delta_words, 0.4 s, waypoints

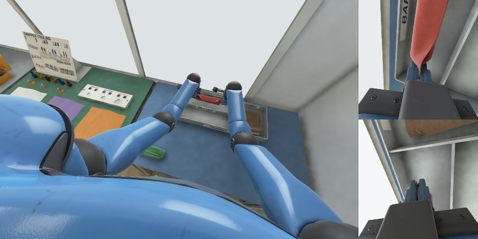R 305 733 571, 10 94 33, -27 34 -90, 7. L 101 734 632, 10 94 32, -27 34 -90, 7. Base. Camera 805, 0 86 51, 100 0 0

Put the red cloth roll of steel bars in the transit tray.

R down 4 near 1 tipaway 0 close 1 L down 4 tipaway 0 close 2 B500500500
